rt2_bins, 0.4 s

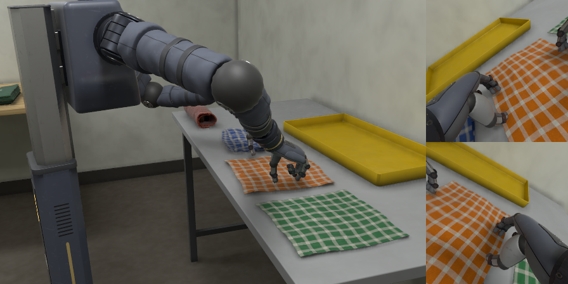R 463 -285 35, 6 21 -98, 98 -18 2, 48, tips 15 15 124, 24 78 125, 6 78 125, -10 40 66, -21 39 59. L 525 -72 35, -6 -21 -98, -93 37 -2, 49, tips 15 -15 124, 24 -78 125, 6 -79 125, -10 -40 66, -22 -39 60. Base. Camera -224 -1229 530, 42 85 -32, 89 -45 -4

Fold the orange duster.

0 128 128 112 128 128 128 164 128 132 128 128 123 128 128 123 128 128 128 128 128 128 128 128 128 113 128 128 128 159 128 124 128 128 132 128 128 132 128 128 128 128 128 128 128 128 128 128
